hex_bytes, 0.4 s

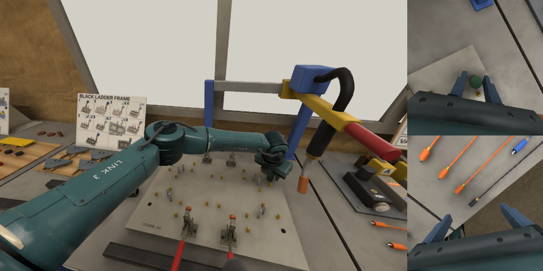R 518 393 -23, 0 100 1, 76 0 -65, 110. L 270 421 371, 33 91 26, 63 -1 -78, 36. Base. Camera 465, 0 54 84, 100 0 0

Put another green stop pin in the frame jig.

80080080080080080000082976C6318237EA7B1ABF800800800
